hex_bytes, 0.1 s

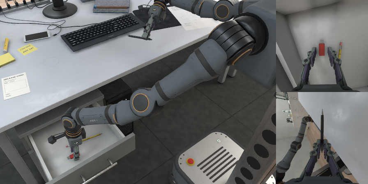R 38 634 1029, -41 55 -73, 25 84 49, 8. L -279 952 579, -13 99 -7, -44 1 90, 37. Camera 974, 0 70 71, 100 0 0

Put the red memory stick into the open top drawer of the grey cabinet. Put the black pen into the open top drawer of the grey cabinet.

800800800800800800FFF7D482976B8107CD83C9F5
